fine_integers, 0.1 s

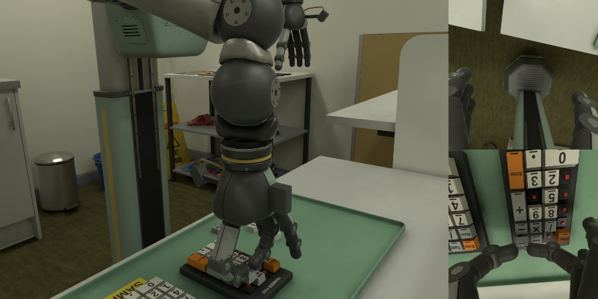R 598 -509 44, 1 2 -100, 13 99 2, 9, tips 0 -15 129, 23 82 143, 0 12 131, -23 82 143. L 400 96 276, 0 0 -100, 0 -100 0, 126, tips 0 76 145, 23 -74 147, 0 -74 147, -23 -74 147. Base. Camera 799 -882 327, -51 81 -27, 85 53 -2
59838,-50938,4370,2010,31294,339,943,0,-1521,12900,2303,8175,14344,0,1192,13081,-2303,8193,14332,39953,9579,27601,-31396,-11,31,12610,0,7575,14486,2303,-7407,14654,0,-7407,14654,-2303,-7407,14654,0,0,0

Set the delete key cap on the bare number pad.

59862,-50877,4025,2026,31286,326,0,0,-1146,12699,2303,8162,14354,0,594,12781,-2303,8181,14342,39939,9550,27609,-31404,-11,15,12610,0,7575,14486,2303,-7407,14654,0,-7407,14654,-2303,-7407,14654,0,-3,-2
